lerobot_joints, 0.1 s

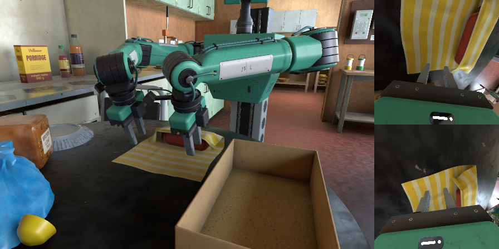R joints 94 6 -101 44 -69 103 -59, 709 -74 58, -35 -4 -94, -93 -10 35, 35. L joints 96 15 -104 56 116 -97 -44, 689 104 59, -34 -4 -94, -93 -10 34, 36. Torso joints 450. Base. Camera 1193 391 303, -81 -50 -31, -52 85 0
{"right_j1.pos": 94.0, "right_j2.pos": 5.9, "right_j3.pos": -101.3, "right_j4.pos": 43.6, "right_j5.pos": -69.0, "right_j6.pos": 102.9, "right_j7.pos": -58.7, "right_grip.pos": 32, "left_j1.pos": 96.3, "left_j2.pos": 14.8, "left_j3.pos": -103.8, "left_j4.pos": 56.3, "left_j5.pos": 116.2, "left_j6.pos": -97.0, "left_j7.pos": -43.9, "left_grip.pos": 32, "t1.pos": 449.8, "forward.pos": 0.0, "left.pos": 0.0, "turn_left.pos": 0.0}

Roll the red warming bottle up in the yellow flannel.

{"right_j1.pos": 94.3, "right_j2.pos": 5.9, "right_j3.pos": -102.0, "right_j4.pos": 44.0, "right_j5.pos": -73.3, "right_j6.pos": 93.9, "right_j7.pos": -59.3, "right_grip.pos": 39, "left_j1.pos": 97.2, "left_j2.pos": 14.7, "left_j3.pos": -105.4, "left_j4.pos": 56.8, "left_j5.pos": 110.7, "left_j6.pos": -89.7, "left_j7.pos": -44.1, "left_grip.pos": 39, "t1.pos": 450.1, "forward.pos": 0.0, "left.pos": 0.0, "turn_left.pos": 0.0}
